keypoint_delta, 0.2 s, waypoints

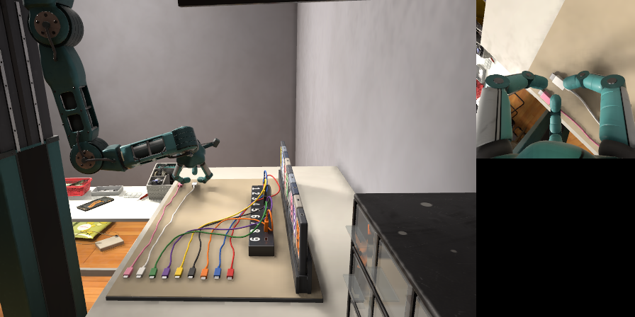R -158 402 1175, -1 89 45, 0 45 -89, 28, tips 0 -22 137, 19 11 137, -19 11 137. Base. Camera 436, -1 27 96, 100 3 0

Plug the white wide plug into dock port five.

R500512500500498504500502496t500500500i500500500m500500500 B500500500
